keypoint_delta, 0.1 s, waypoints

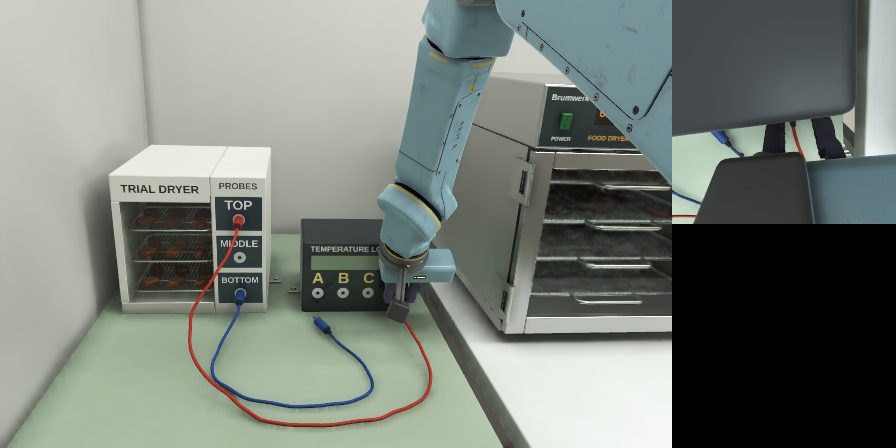R 101 353 715, -5 89 45, 99 0 10, 25. Camera 396, 1 32 95, 100 -4 0

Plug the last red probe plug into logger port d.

R499493496501500500501500499
